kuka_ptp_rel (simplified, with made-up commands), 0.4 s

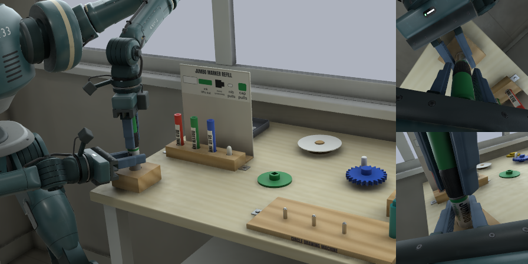R joints 45 7 -84 90 -78 8 -57, 346 252 828, 5 99 -9, 100 -5 1, 26. L joints -48 123 42 129 101 -68 -72, 346 245 873, -1 -1 -100, -74 67 0, 38. Torso joints 304. Base. Camera 1626 -399 1433, -78 51 -36, 56 82 -7

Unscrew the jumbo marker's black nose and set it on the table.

R: GRIP(0.0)
L: PTP_REL {A1 -0.12, A2 -0.07, A3 0.14, A4 0.04, A5 -0.15, A6 -0.11, A7 -11.23}
L: GRIP(0.2)
